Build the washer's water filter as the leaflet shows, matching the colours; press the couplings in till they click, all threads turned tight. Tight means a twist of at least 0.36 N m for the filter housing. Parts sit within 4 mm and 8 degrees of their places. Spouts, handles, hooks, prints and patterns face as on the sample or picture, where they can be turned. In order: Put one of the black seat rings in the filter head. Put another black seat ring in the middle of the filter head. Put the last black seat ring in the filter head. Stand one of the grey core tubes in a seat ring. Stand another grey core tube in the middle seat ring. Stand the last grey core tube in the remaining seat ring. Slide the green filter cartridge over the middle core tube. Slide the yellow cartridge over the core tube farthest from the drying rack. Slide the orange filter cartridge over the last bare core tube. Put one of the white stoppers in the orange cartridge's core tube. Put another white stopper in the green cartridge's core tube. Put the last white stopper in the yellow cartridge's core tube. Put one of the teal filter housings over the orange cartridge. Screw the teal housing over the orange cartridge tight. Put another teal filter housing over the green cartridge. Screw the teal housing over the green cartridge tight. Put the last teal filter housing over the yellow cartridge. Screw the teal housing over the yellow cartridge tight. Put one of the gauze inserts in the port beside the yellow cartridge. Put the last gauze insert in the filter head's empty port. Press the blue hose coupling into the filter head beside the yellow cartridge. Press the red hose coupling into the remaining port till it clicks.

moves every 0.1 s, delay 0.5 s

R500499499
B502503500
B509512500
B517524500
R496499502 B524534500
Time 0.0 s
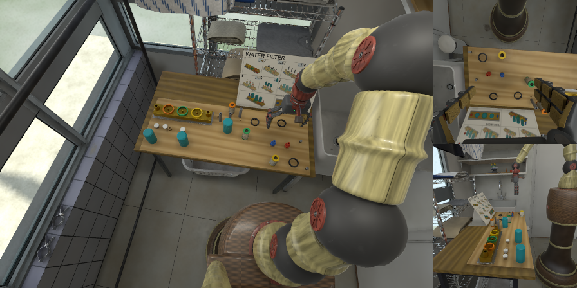C564 R576695370500600500400500505132e561547301

B528541500
B531545500
B532545500
B530542500
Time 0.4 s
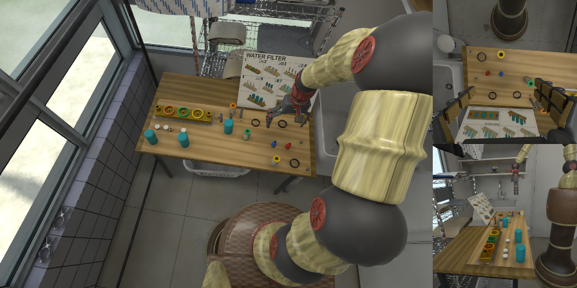C564 R575695371500600501400500505132e560548303

B524535500
B517526500
B510514500
hold
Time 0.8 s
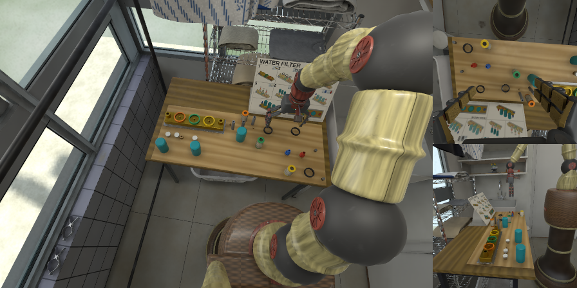C564 R576695370500600500400500505132e564548300

hold
hold
hold
hold
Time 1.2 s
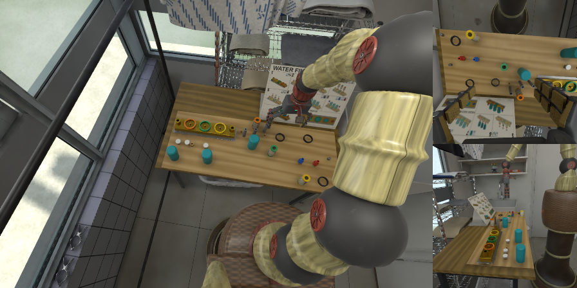C564 R577695368501600500400501505132e564547299

hold
hold
hold
hold
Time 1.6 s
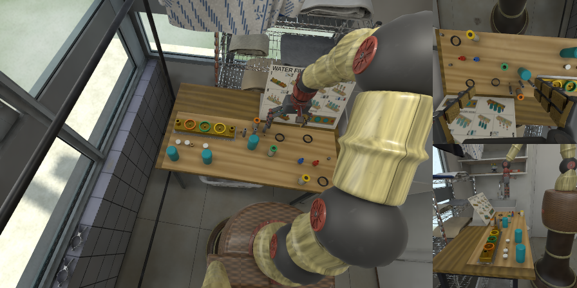C564 R576695370500600500400500505132e560547302

R505498496500500500460
R510498492500500500460
R519499486500500500460
R528500480
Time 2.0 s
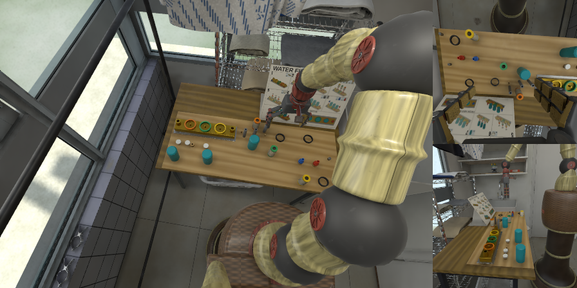C564 R576695370500600500400500505132e561547301

R537502474
R542504470500500500460
R544505468500500500460
R544505469500500499460
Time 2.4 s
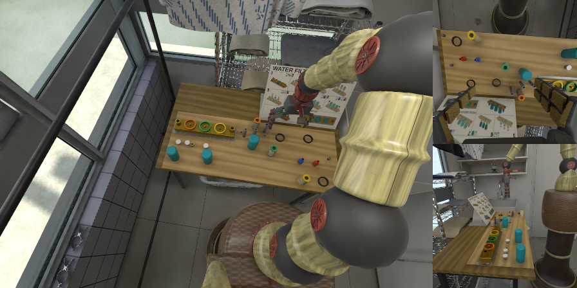C564 R579695368500600500400500505132e562547300

R544506470499500499460
R543507469499500499468
R543507469
R542508469
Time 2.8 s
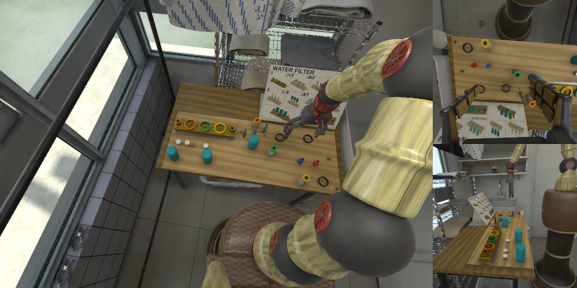C564 R595697357499600500400499505112e569546296

R542511469
R540514470
R536518474
R530521479
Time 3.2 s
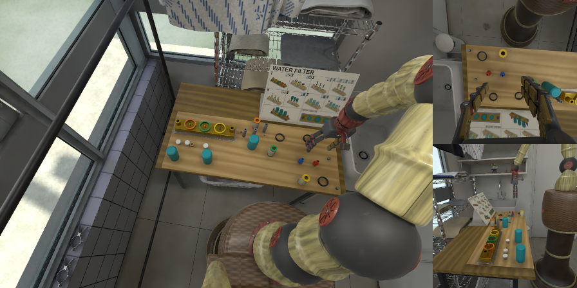C564 R614700344499600500400499505075e578547292

R519522485
R511521491
R504515495500500499500
R500509498
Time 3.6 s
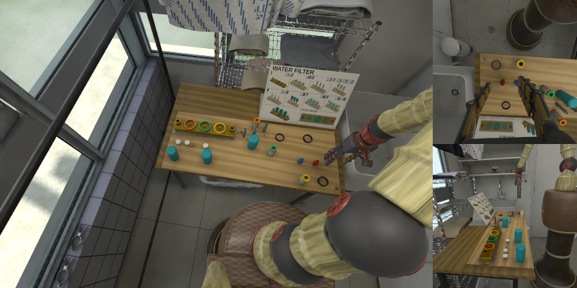C564 R632706331499600500400499505066e589550289

R499503499
hold
hold
hold
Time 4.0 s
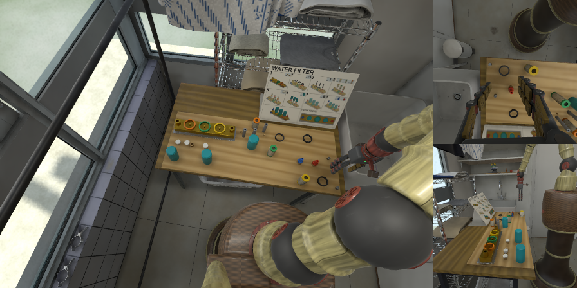C564 R640716326499600500400499505066e598557290

hold
hold
R498497499
hold
hold
